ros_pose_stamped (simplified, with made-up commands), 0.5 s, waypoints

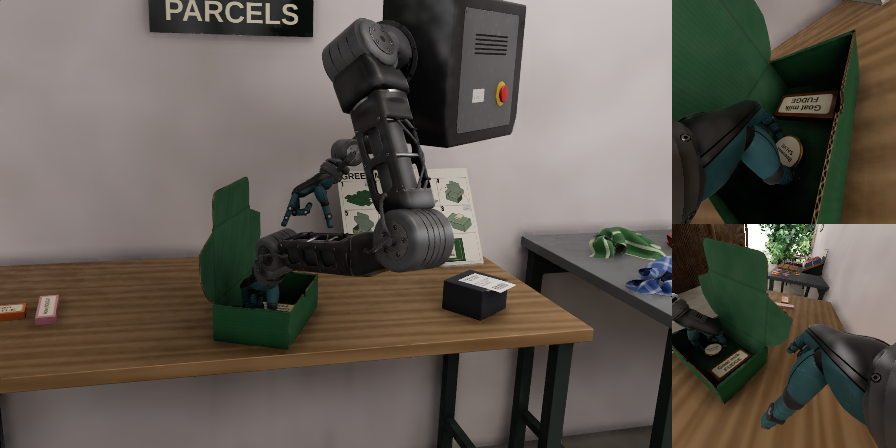R 400 -66 179, -25 33 -91, 75 66 3, 71, tips 15 -12 123, 15 105 124, 6 44 74, -10 40 66. L 307 201 23, 0 0 -100, -93 37 0, 34, tips 16 -14 124, 15 -80 126, 7 -45 63, -10 -43 56. Base. Camera -607 1200 597, 57 -78 -25, -81 -59 3
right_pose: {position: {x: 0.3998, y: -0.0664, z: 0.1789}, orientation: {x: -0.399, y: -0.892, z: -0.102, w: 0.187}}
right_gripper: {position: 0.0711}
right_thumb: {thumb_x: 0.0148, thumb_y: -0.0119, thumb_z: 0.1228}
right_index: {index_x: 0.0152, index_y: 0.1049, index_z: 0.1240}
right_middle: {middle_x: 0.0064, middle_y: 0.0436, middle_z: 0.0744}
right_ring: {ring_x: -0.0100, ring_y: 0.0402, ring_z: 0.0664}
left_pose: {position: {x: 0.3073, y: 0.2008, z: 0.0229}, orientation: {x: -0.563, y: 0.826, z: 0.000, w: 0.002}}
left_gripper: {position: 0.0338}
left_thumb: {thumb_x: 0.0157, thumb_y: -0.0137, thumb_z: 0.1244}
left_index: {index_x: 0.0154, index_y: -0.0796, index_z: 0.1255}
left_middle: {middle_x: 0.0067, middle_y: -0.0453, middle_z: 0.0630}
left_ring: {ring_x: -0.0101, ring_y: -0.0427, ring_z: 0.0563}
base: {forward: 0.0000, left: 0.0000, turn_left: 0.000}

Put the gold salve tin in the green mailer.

right_pose: {position: {x: 0.4000, y: -0.0664, z: 0.1790}, orientation: {x: -0.399, y: -0.891, z: -0.105, w: 0.189}}
right_gripper: {position: 0.0713}
right_thumb: {thumb_x: 0.0148, thumb_y: -0.0120, thumb_z: 0.1227}
right_index: {index_x: 0.0153, index_y: 0.1053, index_z: 0.1237}
right_middle: {middle_x: 0.0063, middle_y: 0.0436, middle_z: 0.0745}
right_ring: {ring_x: -0.0100, ring_y: 0.0402, ring_z: 0.0665}
left_pose: {position: {x: 0.3067, y: 0.2011, z: 0.0214}, orientation: {x: -0.563, y: 0.826, z: -0.003, w: 0.000}}
left_gripper: {position: 0.0533}
left_thumb: {thumb_x: 0.0157, thumb_y: -0.0011, thumb_z: 0.1244}
left_index: {index_x: 0.0154, index_y: -0.0936, index_z: 0.1255}
left_middle: {middle_x: 0.0067, middle_y: -0.0453, middle_z: 0.0690}
left_ring: {ring_x: -0.0101, ring_y: -0.0417, ring_z: 0.0613}
base: {forward: 0.0002, left: 0.0001, turn_left: 0.000}
